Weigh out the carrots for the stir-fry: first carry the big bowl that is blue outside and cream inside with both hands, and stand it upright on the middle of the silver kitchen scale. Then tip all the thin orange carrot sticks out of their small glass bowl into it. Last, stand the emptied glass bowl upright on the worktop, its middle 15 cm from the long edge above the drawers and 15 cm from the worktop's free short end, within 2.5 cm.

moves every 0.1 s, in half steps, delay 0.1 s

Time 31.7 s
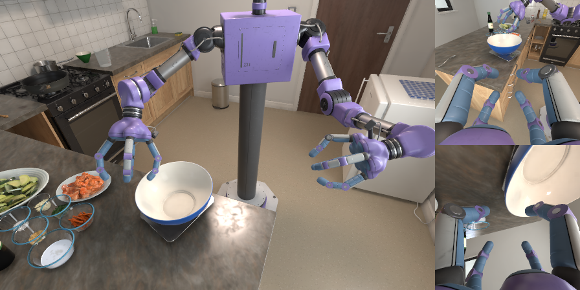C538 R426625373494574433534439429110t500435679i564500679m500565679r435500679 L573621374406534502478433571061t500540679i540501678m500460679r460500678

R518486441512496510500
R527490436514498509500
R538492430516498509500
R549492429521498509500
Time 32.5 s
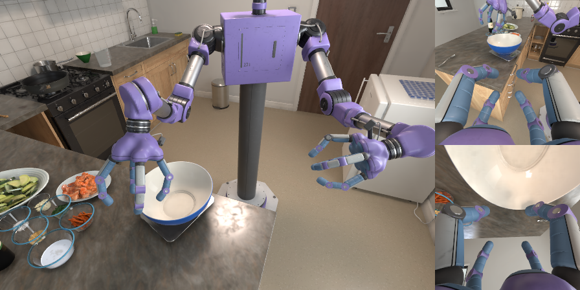C538 R443620346486588455544465417110t500435679i564500679m500565679r435500679 L573621374406534502478433571061t500540679i540501678m500460679r460500678

R610496469520506521500 L500500500
R613500479517506523500
R613508490513506525500
R609516501511508526500
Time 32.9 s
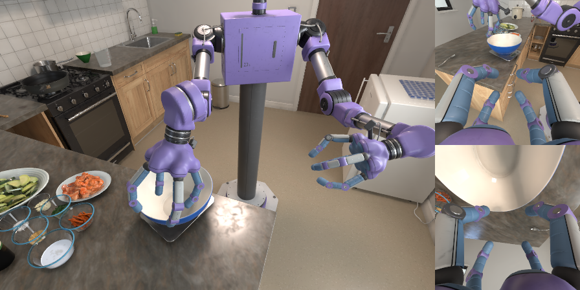C538 R464620341472591469544483412110t500435679i564500679m500565679r435500679 L574621374406534502478433571061t500540679i540501678m500460679r460500678

R601532517511510530500
R591544527512510532500
R569554536511510535500
R546558539509510534500
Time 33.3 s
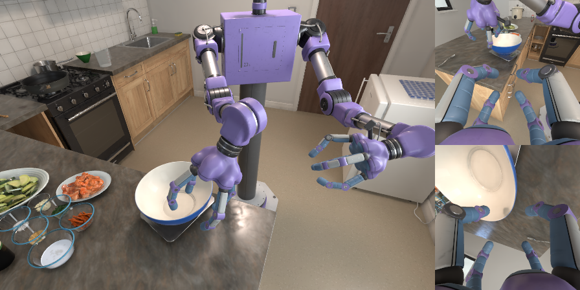C538 R484627345451584479539500408110t500435679i564500679m500565679r435500679 L574621374406534502478433571061t500540679i540501678m500460679r460500678

R516560539505508527500
R488556533503506519500
R473550530501504511500
R469542527
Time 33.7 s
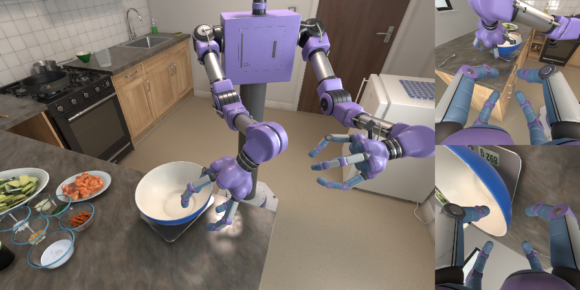C538 R485639353435575485533510406110t500435679i564500679m500565679r435500679 L573621374406534502478433571061t500540679i540501678m500460679r460500678

R472536524
R476530519
R488518511
hold
